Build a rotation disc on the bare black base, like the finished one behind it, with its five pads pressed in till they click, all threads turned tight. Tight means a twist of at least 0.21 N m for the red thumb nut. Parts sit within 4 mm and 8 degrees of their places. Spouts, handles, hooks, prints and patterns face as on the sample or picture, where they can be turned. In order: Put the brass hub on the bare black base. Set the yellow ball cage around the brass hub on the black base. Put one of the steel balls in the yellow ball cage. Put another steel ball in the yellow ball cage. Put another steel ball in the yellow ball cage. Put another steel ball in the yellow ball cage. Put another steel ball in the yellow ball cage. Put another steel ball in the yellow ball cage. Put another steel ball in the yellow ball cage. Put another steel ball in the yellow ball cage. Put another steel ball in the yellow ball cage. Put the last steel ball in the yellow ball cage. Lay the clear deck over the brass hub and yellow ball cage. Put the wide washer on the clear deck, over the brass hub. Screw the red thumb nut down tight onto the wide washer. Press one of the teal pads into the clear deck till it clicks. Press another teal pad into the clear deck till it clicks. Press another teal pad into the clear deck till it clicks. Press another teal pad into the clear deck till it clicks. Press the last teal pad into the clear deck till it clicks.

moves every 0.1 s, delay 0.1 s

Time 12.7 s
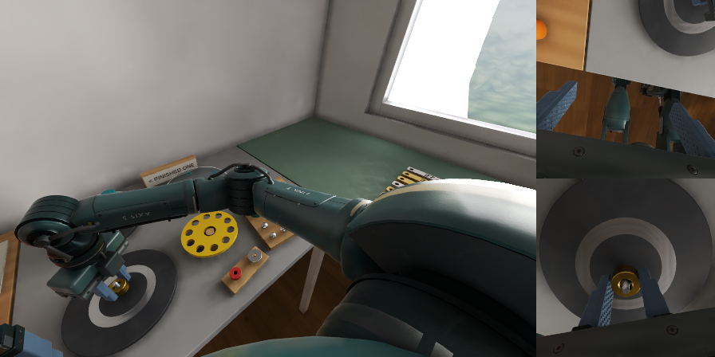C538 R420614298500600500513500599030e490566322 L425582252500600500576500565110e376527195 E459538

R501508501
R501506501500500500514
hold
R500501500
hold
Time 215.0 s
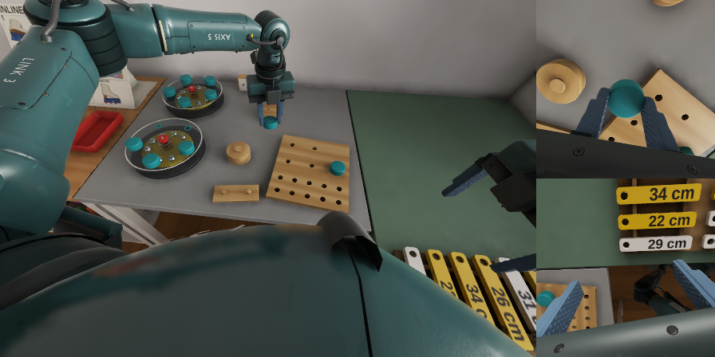C555 R577574275500600500505500400106e632537227 L502594364500600500598500517039e437529328 E517554

L447501511
L447501511
L448500511e467499487
L448500511e471497487
L449500511
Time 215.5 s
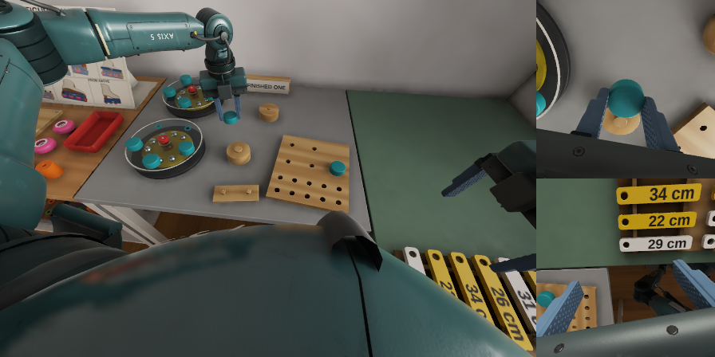C555 R577574275500600500505500400106e632537227 L471594371500600500599500517039e416530323 E517554

L447500512
L447500512
L451502510
L456504509
L469509507
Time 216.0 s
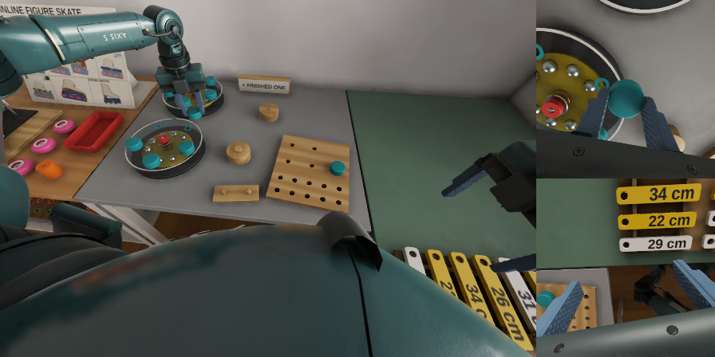C555 R577574275500600500505500400106e632537227 L443595377500600500598500517039e402531316 E517554

L484512504
L494509501
hold
hold
hold
hold
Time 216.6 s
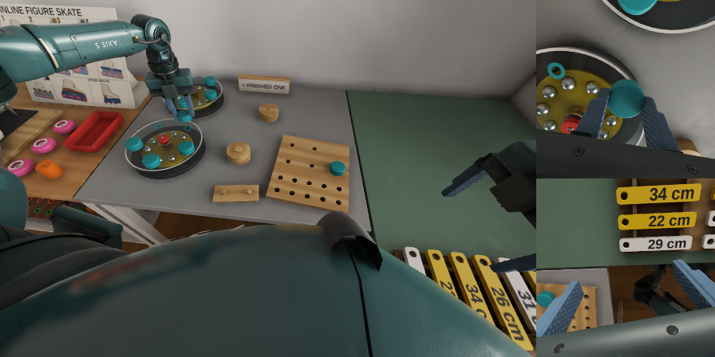C555 R577574275500600500505500400106e632537227 L437599379500600500598500517039e400533314 E517554

hold
L503501492
L505504484
L503506485
L502507491
L501507496
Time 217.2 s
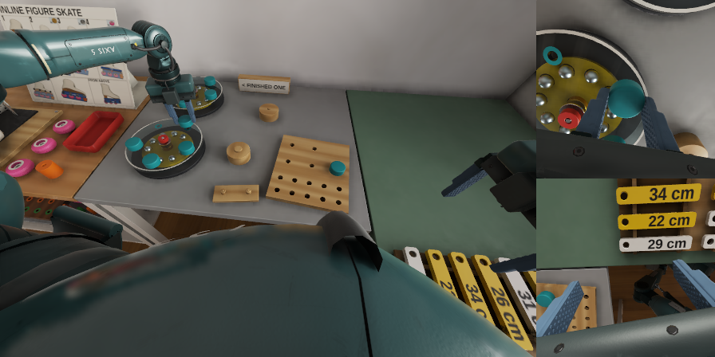C555 R577574275500600500505500400106e632537227 L438600374500600500598500517039e397533312 E517554

L500506499
L500505500
L500505500
hold
hold
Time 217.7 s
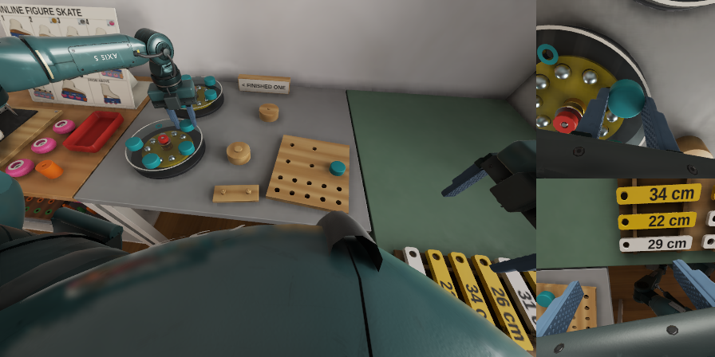C555 R577574275500600500505500400106e632537227 L438603373500600500598500517039e397534312 E517554

hold
L500504500
L501508500
L501512499
L500516499
L499518499
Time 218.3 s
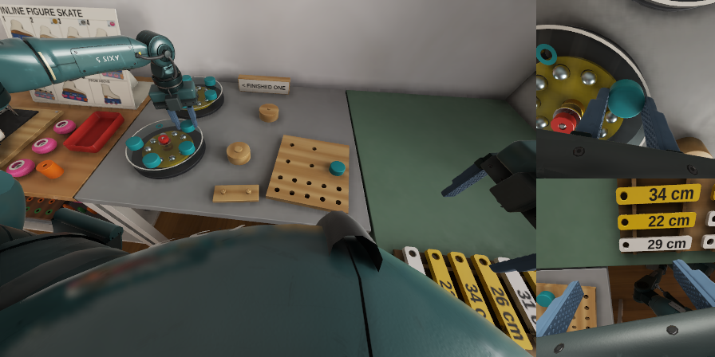C554 R577574275500600500505500400106e632537228 L438604373500600501598500517039e397535312 E517554

L499519499
hold
L499518499
L500513499
L500507499
L500501499e501496501
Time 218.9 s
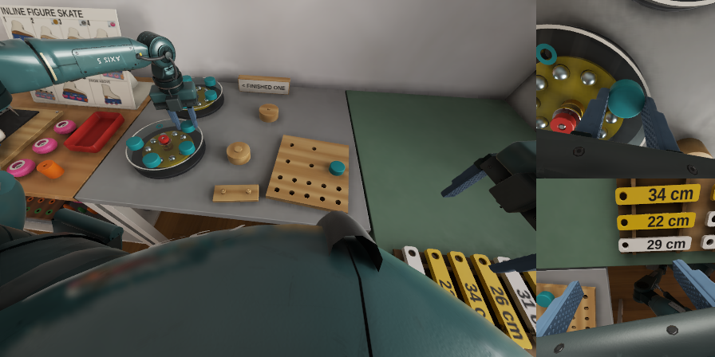C554 R577574275500600500505500400106e632537228 L438604374499600501598500517039e397535313 E517554

L500497499
L500496500
hold
hold
hold
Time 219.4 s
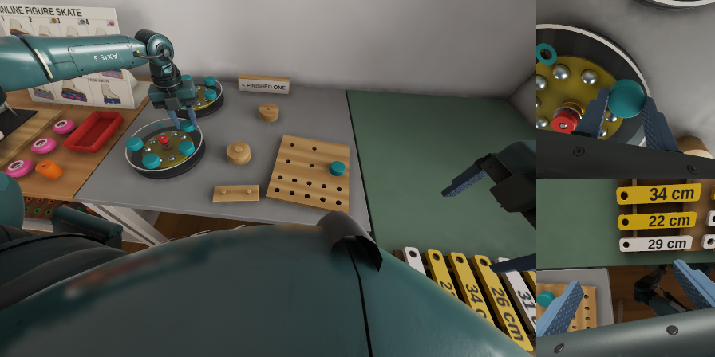C555 R577574275500600500505500400106e632537227 L438604373501600500598499517039e397534311 E517554

L500498500499500501515
hold
hold
hold
L499501499500500500500
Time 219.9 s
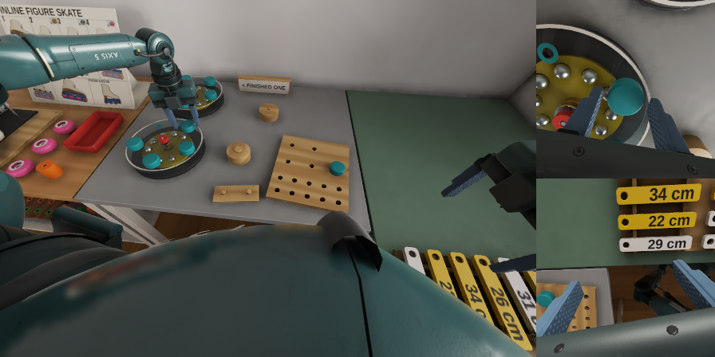C555 R577574275500600500505500400106e632537227 L438603373500600499598500517054e397533312 E517554

hold
L502495499
L505485499
L517482496
L532490490
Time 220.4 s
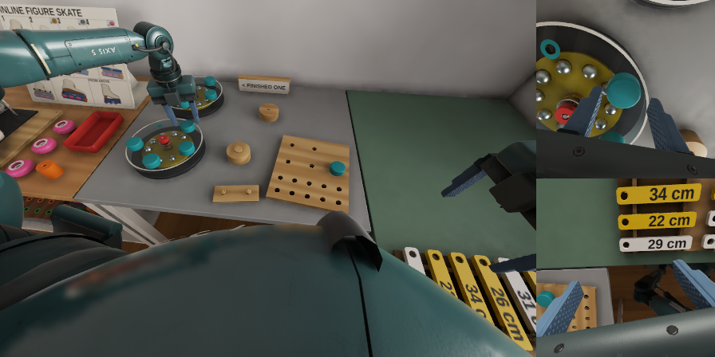C555 R577574275500600500505500400106e632537227 L439600372500600500598500517054e397533312 E517554

L545497485
L550499484
L551500483
L551501483e526495516
L551501484
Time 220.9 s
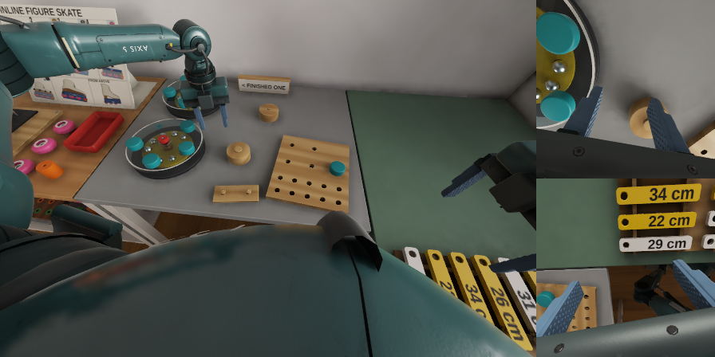C555 R577574275500600500505500400106e632537227 L462598365500600500598500517054e405531317 E517554

L551500484
L551500483
L550500483
L550500483
L551500484e539496510
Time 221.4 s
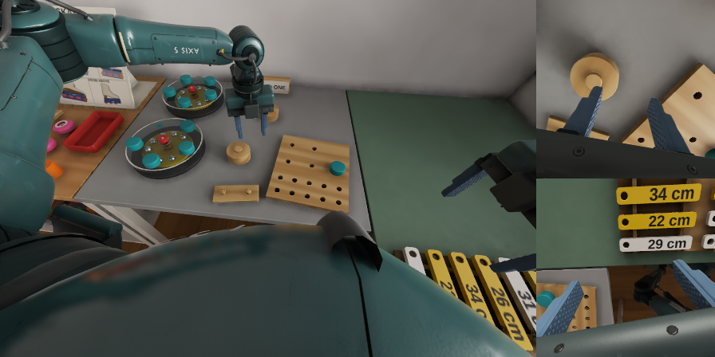C555 R577574275500600500505500400106e632537227 L490598355500600500598501517054e422530325 E517554

L552500484
L551499484
L551500483
L551500483
L551500483
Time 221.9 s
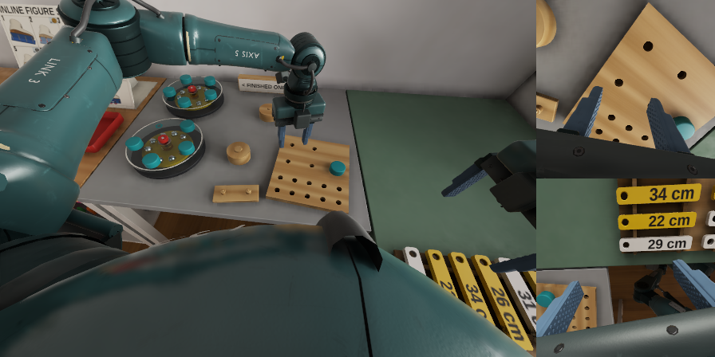C555 R577574275500600500505500400106e632537227 L520597345499600500598501518054e446529329 E517554

L551500484
L549501484
L545504485
L535508489
L520513494
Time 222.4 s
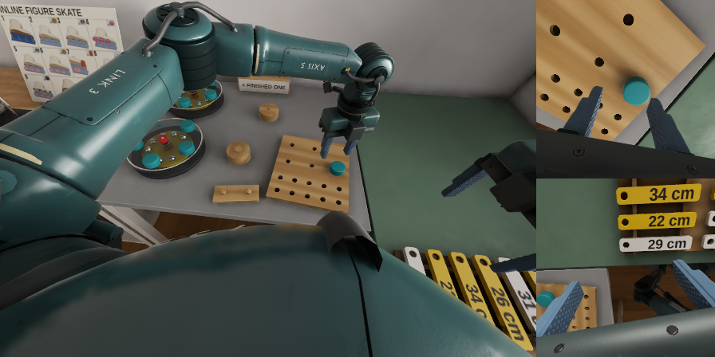C555 R577574275500600500505500400106e632537227 L544598337499600500598501517054e471532325 E517554

L508513498
hold
hold
hold
L499508500
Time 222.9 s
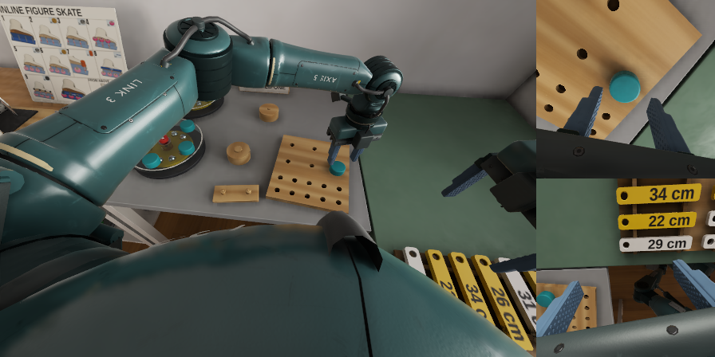C555 R577574275500600500505500400106e632537227 L550603335500600500598500517054e477535323 E517554

L499515500
L499518500
L500516499
L500513499
L500507500
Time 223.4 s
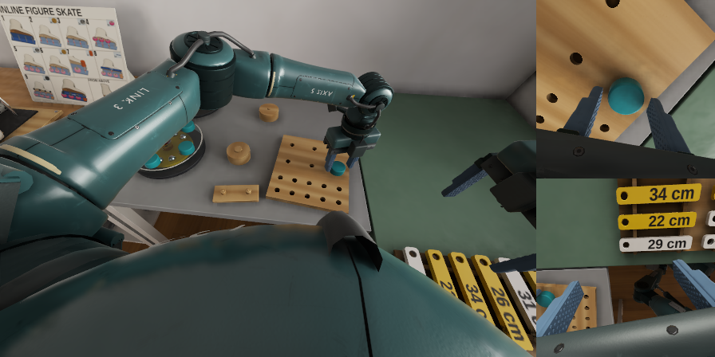C555 R577574275500600500505500400106e632537227 L549609335500600500598500517054e477539323 E517554

hold
hold
L500500500500500500460
L500500500500500500460
L500500500500500500460
L500500500500500500460
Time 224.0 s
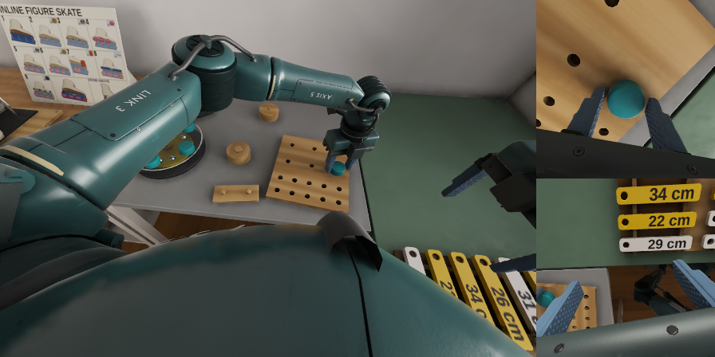C555 R577574275500600500505500400106e632537227 L549611335500600500598500517045e477540323 E517554

L500500500500500500490
L500500500500500500490
L500500500500500500490
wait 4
L500489500
L500478500
L499470500
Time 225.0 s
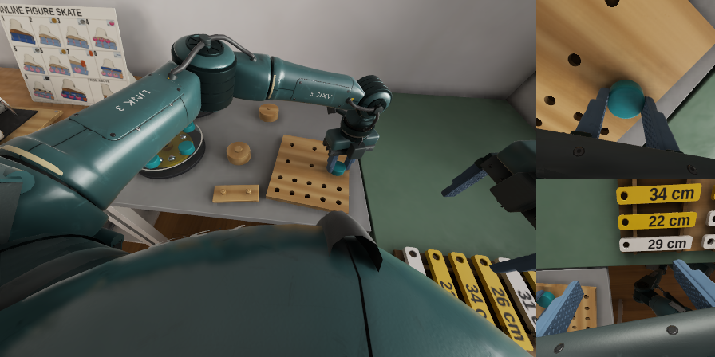C555 R577574275500600500505500400106e632537227 L549610335500600500598500517039e477539323 E517554

L497469501
L487473505e485480504
L476479508
L463488513
L454496515
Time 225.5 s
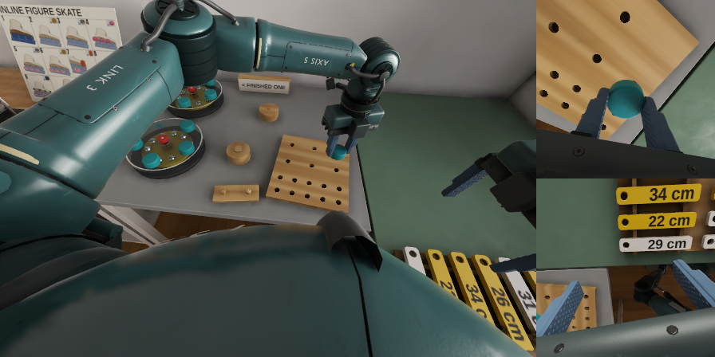C555 R577574275500600500505500400106e632537227 L544595337500600500598500517039e470529325 E517554

L450500517
L451500516
L451500516
L451500516
L450501517
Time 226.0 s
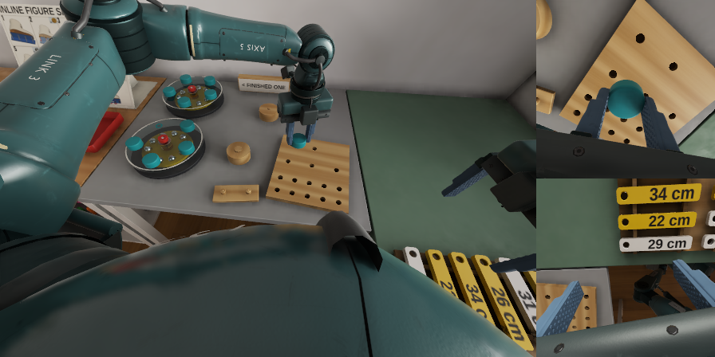C555 R577574275500600500505500400106e632537227 L518594346500600500598500517039e445528329 E517554

L450500517
L451500516e460499491
L451500516e462498489
L450500517e465499488
L450500516
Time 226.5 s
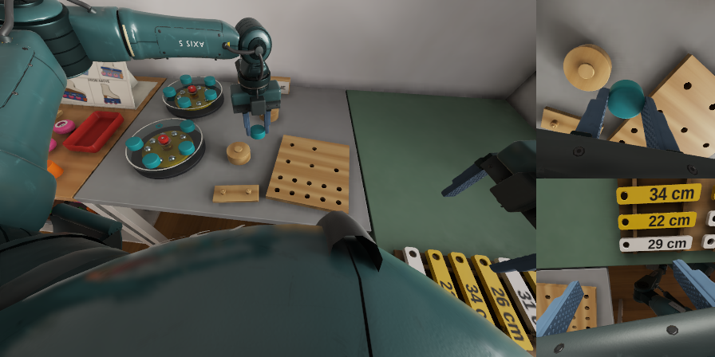C555 R577574275500600500505500400106e632537227 L491594355500600500598500517039e423528325 E517554

L450500516
L450500516
L450500517
L451500517
L450500517
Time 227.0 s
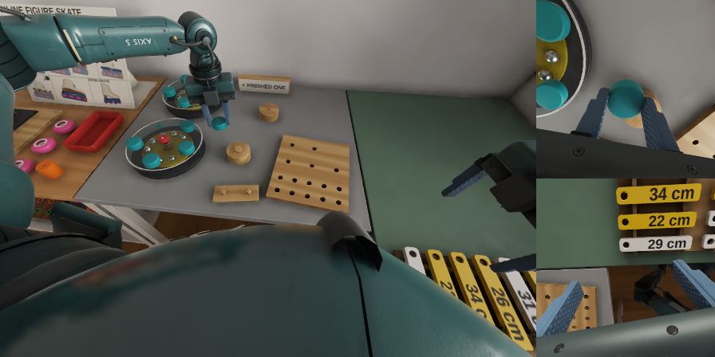C555 R577574275500600500505500400106e632537227 L464594364500600499598500517039e406530318 E517554

L451500516
L451500516e485501488
L450500516e488499490
L451500516
L451501516
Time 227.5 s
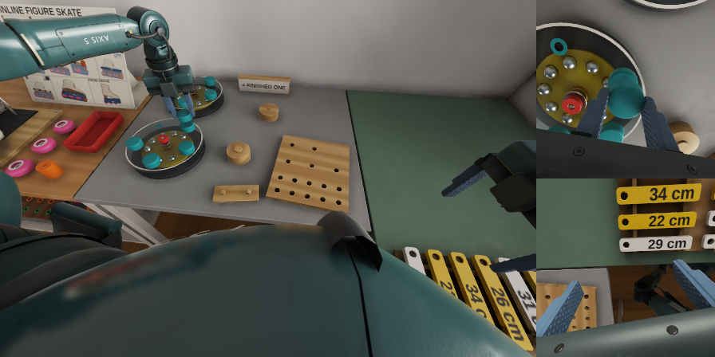C555 R577574275500600500505500400106e632537227 L437594374501600499598500517039e396531311 E517554

L453502516
L459504514
L472509509
L485513505
L495509502
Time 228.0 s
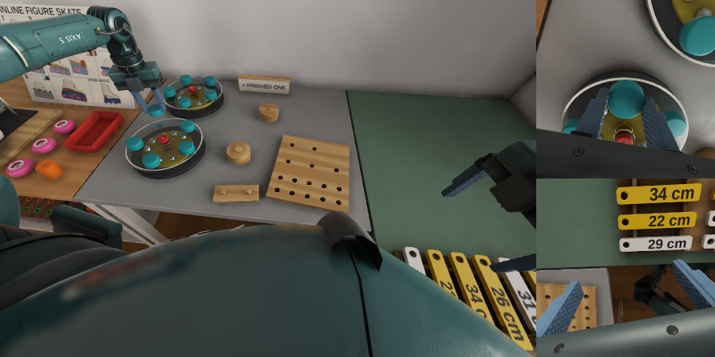C555 R577574275500600500505500400106e632537227 L415596381501600499598499518039e394533309 E517554

hold
hold
hold
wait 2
L501500499
hold
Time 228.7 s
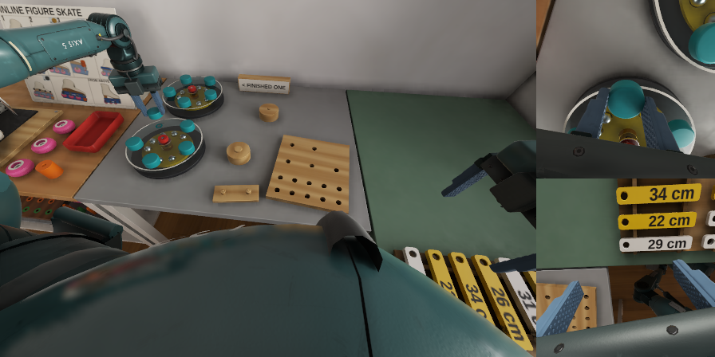C555 R577574275500600500505500400106e632537227 L413599382500600499598500517039e395534310 E517554

hold
hold
L502503492
L504505485
L503507486
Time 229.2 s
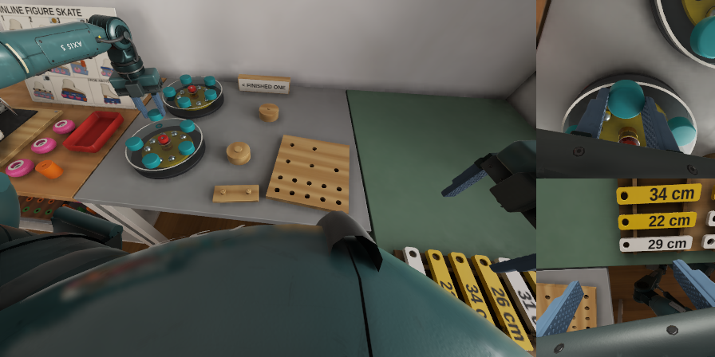C555 R577574275500600500505500400106e632537227 L413599380500600499598500517039e393534309 E517554

L502507492
L501507496
L500506499
L500505500
L500505500
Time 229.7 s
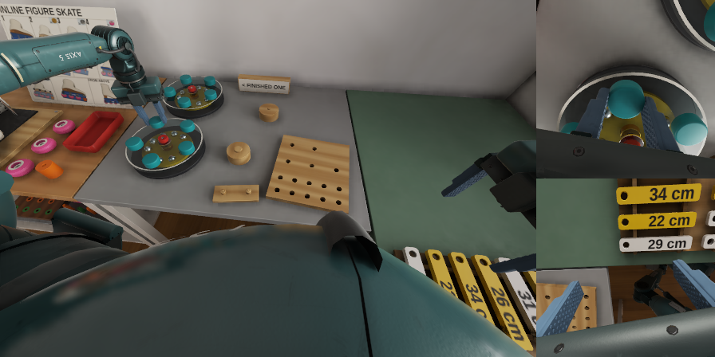C555 R577574275500600500505500400106e632537227 L414603376500600499598500517039e391535306 E517554

hold
hold
hold
L500505500
L500509500
L499513500
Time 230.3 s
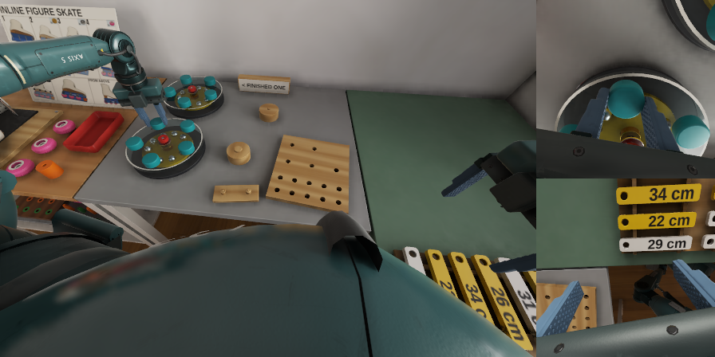C554 R577574275500600500505500400106e632537227 L414604376500600500598500517039e391536307 E517554

L499517500
L499519500
L498521499
hold
L498519499
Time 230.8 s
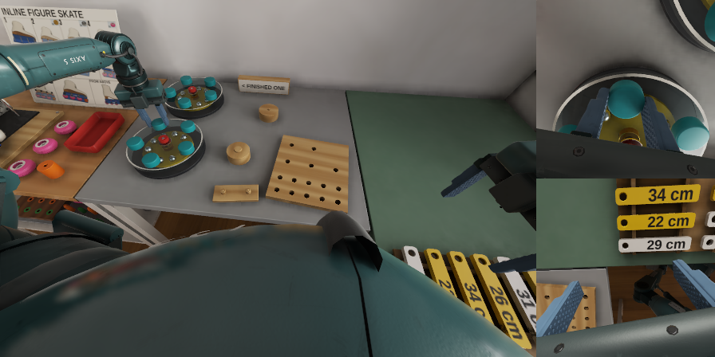C554 R577574276500600500505500400106e632537228 L414605377501600501598499517039e391536308 E517554

L498514499
L498508499
L498502499
L498498499
L499497499
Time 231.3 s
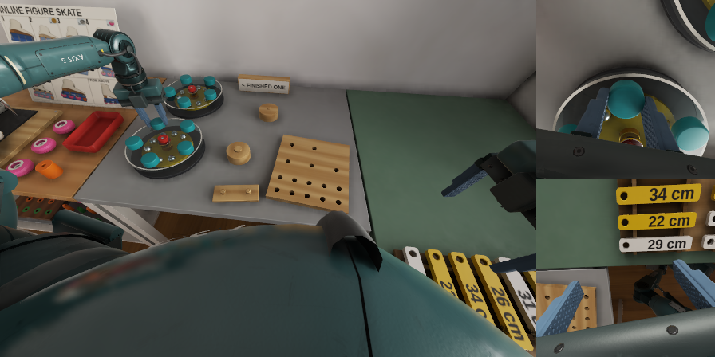C555 R577574275500600500505500400106e632537227 L414604376500600500598500518039e391536306 E517554

hold
L500498500500501500500
hold
L500498500500500500515
hold
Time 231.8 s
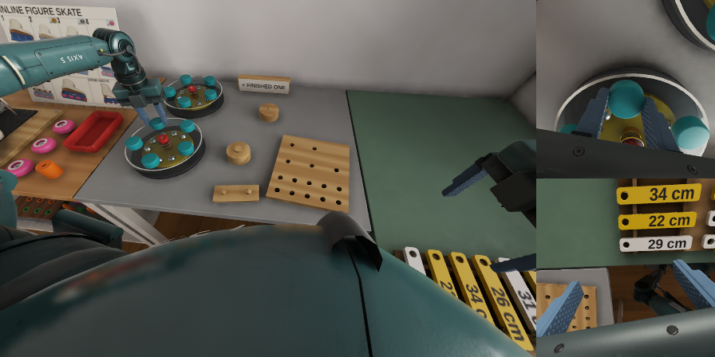C555 R577574275500600500505500400106e632537227 L414604376500600500599500517039e391536306 E517554

hold
L500501500
L500500500e501497500
L500491499e500493500
L503481498500500500526
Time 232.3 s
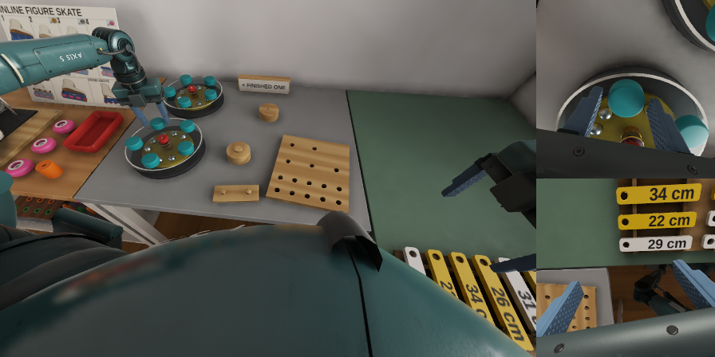C555 R577574275500600500505500400106e632537227 L414603376500600500598500517054e391535306 E517554

L508477491
L515475483
L520474476
L523473473
L525473472
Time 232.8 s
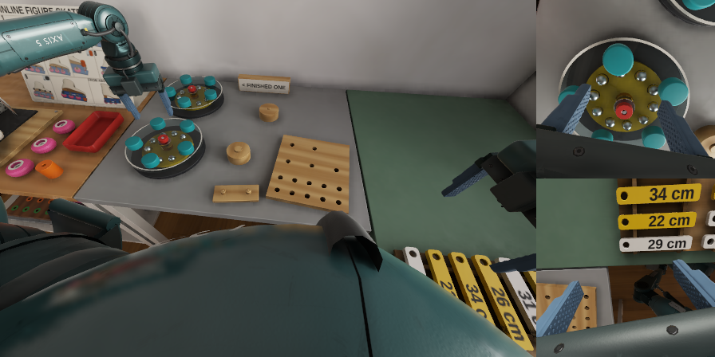C555 R577574275500600500505500400106e632537227 L421590368500600500598500517080e387531302 E517554

L525473472
L523475473
L521478476
L516483482
L511488488
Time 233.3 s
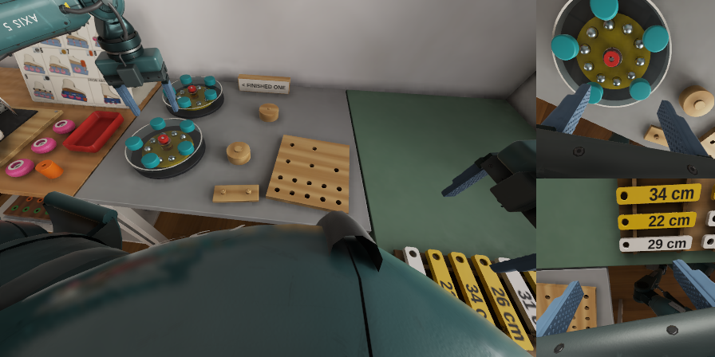C555 R577574275500600500505500400106e632537227 L433576353500600501598500517080e384529297 E517554

L505494494
hold
hold
hold
hold
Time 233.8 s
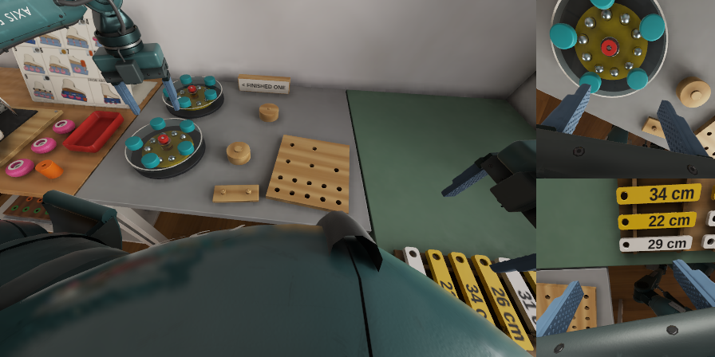C555 R577574275500600500505500400106e632537227 L435574351500600500598500517080e384529297 E517554

hold
hold
hold
hold
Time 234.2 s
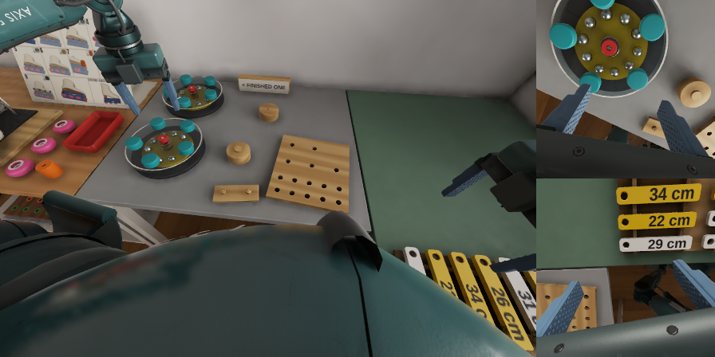C555 R577574275500600500505500400106e632537227 L435574351500600500598500517080e384529297 E517554

hold
hold
hold
hold
hold
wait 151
done
